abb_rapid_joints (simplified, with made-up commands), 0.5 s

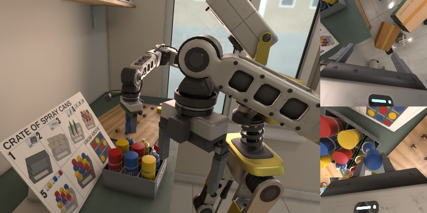R joints 100 18 -103 83 -79 82 42, 480 -49 159, -1 -1 -100, 36 -93 0, 43. L joints 120 74 -96 100 -78 111 -118, 386 395 308, 0 0 -100, -57 82 0, 110. Torso joints 469. Base. Camera 496 709 566, -15 -91 -38, -99 14 6
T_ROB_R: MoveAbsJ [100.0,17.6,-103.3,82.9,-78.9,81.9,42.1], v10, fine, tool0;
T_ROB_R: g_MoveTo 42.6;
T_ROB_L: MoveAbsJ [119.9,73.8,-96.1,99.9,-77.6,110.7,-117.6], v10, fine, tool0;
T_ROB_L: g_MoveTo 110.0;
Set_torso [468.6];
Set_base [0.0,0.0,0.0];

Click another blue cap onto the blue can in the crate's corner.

T_ROB_R: MoveAbsJ [99.8,14.0,-102.5,78.6,-78.4,82.5,41.6], v50, fine, tool0;
T_ROB_R: g_MoveTo 30.8;
T_ROB_L: MoveAbsJ [119.8,73.8,-96.1,99.9,-77.6,110.7,-117.7], v10, fine, tool0;
